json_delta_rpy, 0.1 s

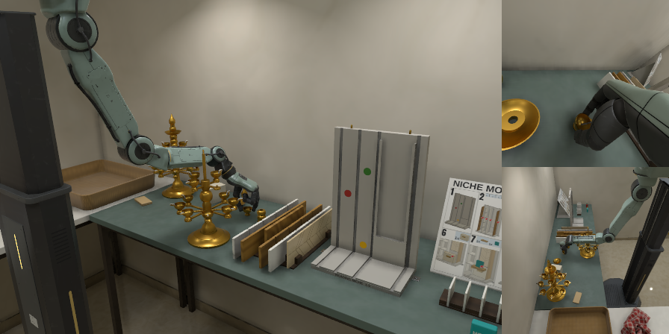R 637 -184 839, 0 0 -100, 56 -83 0, 19, tips 20 29 149, 20 82 150, 8 52 83, -13 49 74. Base. Camera -580 -1142 1484, 76 58 -29, 60 -80 -3

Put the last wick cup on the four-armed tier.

{"arm": {"position": {"x": -2.1, "y": -2.0, "z": 15.7}, "grip": 0.04, "middle": {"middle_x": 0.0, "middle_y": -0.2, "middle_z": -1.2}, "ring": {"ring_x": 0.0, "ring_y": 1.0, "ring_z": -1.0}}}
